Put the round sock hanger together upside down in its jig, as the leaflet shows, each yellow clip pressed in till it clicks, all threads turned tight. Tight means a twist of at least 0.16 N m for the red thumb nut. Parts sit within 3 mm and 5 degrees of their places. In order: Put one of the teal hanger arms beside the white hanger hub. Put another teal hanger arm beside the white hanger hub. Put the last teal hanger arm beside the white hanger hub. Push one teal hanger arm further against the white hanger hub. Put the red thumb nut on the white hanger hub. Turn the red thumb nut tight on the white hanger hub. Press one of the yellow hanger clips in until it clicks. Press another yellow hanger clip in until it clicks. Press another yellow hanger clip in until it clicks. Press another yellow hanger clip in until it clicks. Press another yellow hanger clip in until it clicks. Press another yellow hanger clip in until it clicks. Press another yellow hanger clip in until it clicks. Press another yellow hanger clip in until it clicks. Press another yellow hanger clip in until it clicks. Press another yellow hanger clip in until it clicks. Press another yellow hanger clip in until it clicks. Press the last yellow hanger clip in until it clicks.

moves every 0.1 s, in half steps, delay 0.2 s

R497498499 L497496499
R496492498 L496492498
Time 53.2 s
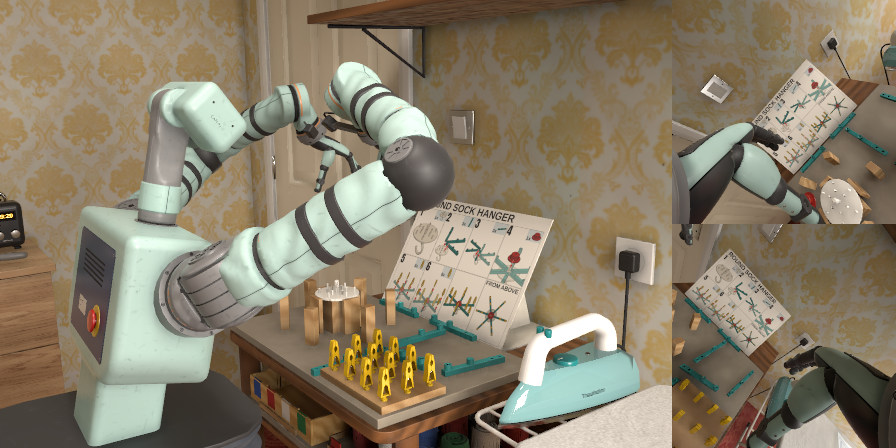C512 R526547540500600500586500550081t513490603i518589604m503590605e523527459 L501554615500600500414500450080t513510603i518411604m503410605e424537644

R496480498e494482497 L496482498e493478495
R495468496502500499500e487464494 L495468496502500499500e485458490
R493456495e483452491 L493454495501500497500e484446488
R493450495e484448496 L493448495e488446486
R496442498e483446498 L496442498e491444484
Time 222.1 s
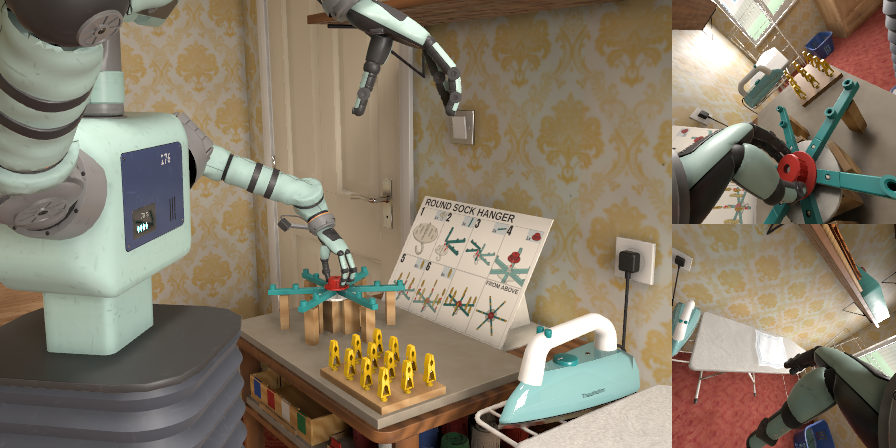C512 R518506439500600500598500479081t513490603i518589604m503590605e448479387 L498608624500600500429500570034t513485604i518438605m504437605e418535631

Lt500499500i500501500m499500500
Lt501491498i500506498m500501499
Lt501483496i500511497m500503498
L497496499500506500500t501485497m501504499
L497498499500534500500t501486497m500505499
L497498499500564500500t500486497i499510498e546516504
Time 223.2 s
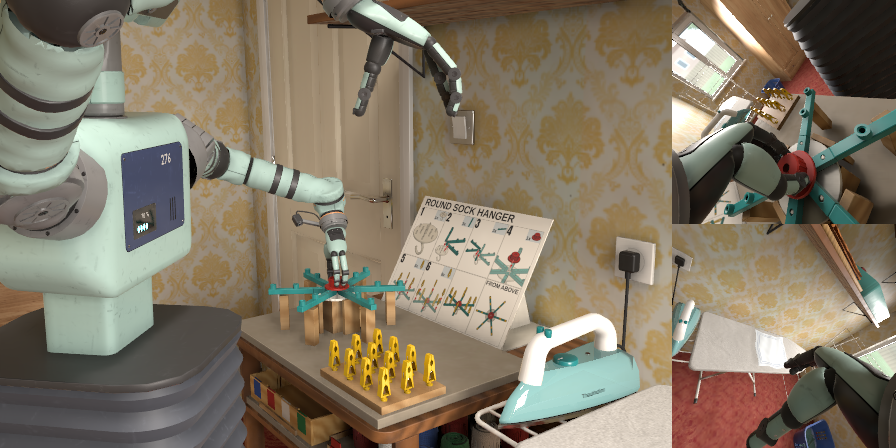C512 R518506439500600500598500479081t513490603i518589604m503590605e448479388 L498608625500600500479501598025t522479604i517440605m502442605e430539631

Lt486484495m502506498
L496498500501508502500t485484495
L496498500503538501500t484484495
L496498500502562499500
L498498501500546500500
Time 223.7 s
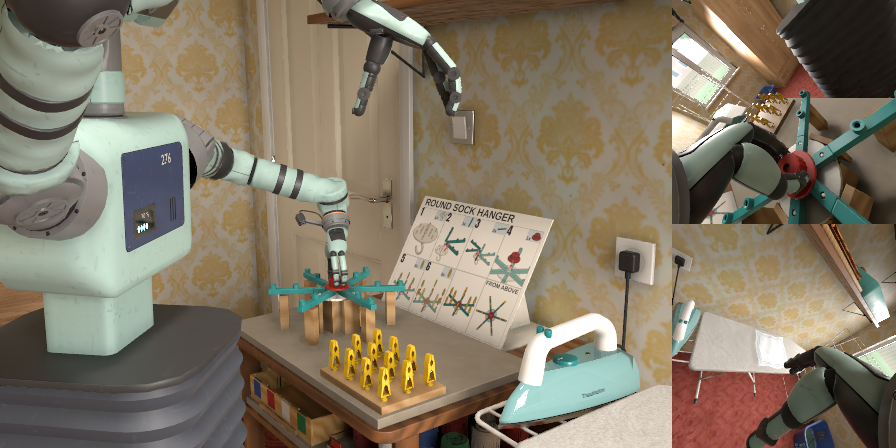C512 R518506439500600500598500479081t513490603i518589604m503590605e448479388 L498608625500600500487500599025t522479604i517440605m502441605e432539631

Li500511497m501509497
hold
hold
L504498500500536500500
L504498502500566500500
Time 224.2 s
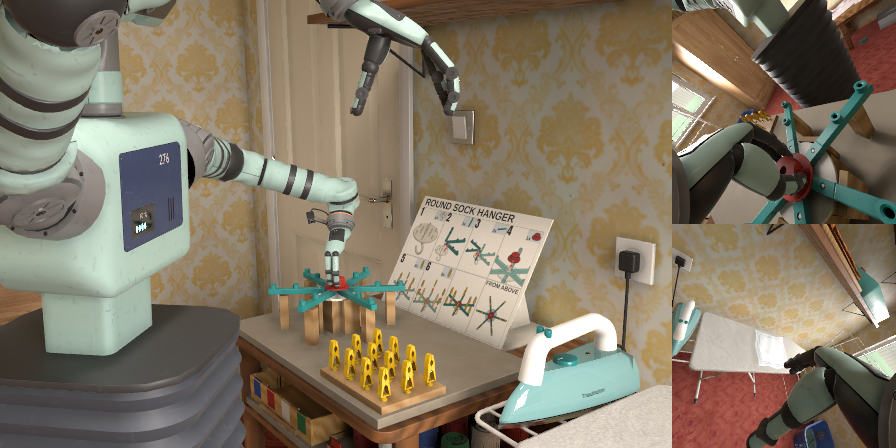C512 R517506439500600500598500479081t513490603i518589604m503590605e448479388 L497608625500600500513500599023t518478604i518444605m503440605e438540631

L505498501502548499500
hold
hold
L502496499500502500500
hold
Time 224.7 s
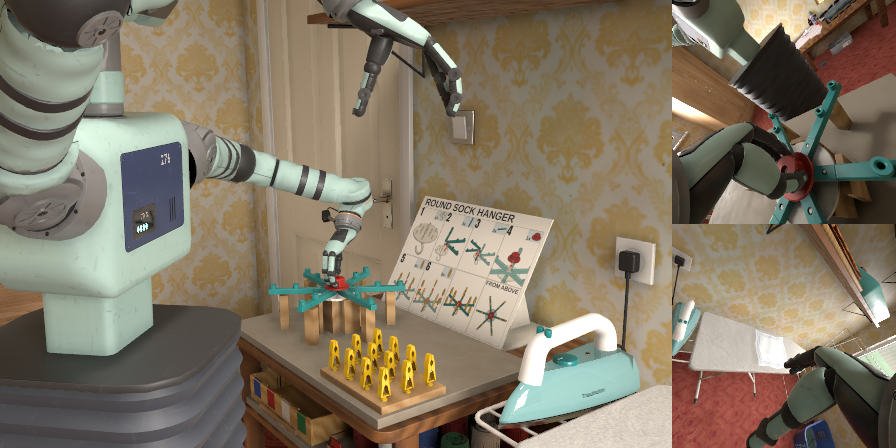C512 R518506439500600500598500479081t513490603i518589604m503590605e448479388 L497608625500600500542500591023t520477604i518442605m502441605e444541630

hold
L502498499502536499500
L503498501502566499500
L506496499500548500500
Li500506498m501510496
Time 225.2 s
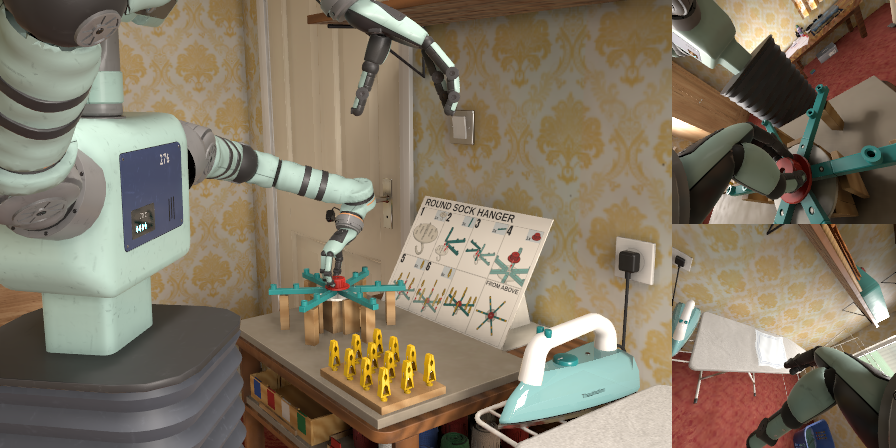C512 R517506439500600500598500479081t513490603i518589604m503590605e448479388 L497608626500600500558500582018t519475603i518446604m503441605e446541630

hold
hold
L508496493500496500500t495494498i500504499m501508498
L508496493500492500500t496498499i500501499m500503499
L508496493501488497500t499500500i500499500m500499500
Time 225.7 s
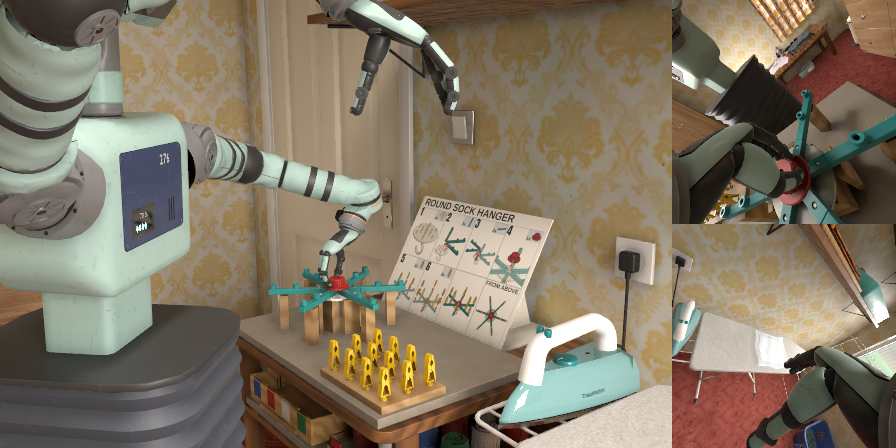C512 R517506440500600500598500479081t513490603i518589604m503590605e448479388 L497609626500600500568500573016t519473603i518447604m504441605e449541629

L506496494501482497500t499501500
L505494493500468500500t498502500i499499500m500499500
L503494494500450500500t498503500i499499500m500499500
L502496492500422500500t496508501i499494500m500495500
L502496492500400500500t494515501i499488500m500490499
